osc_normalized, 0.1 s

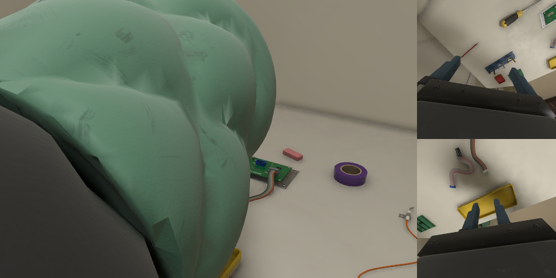R 720 119 129, 0 0 -100, 58 -81 0, 33. L 629 626 310, 0 0 -100, 0 -100 0, 110. Camera 646 -388 431, 15 88 -45, 98 -17 -1

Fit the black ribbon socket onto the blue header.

[0.023, 0.063, -0.037, -0.012, -0.006, -0.194, 0.40, 0.000, 0.000, 0.000, 0.000, 0.000, 0.000, -1.00]
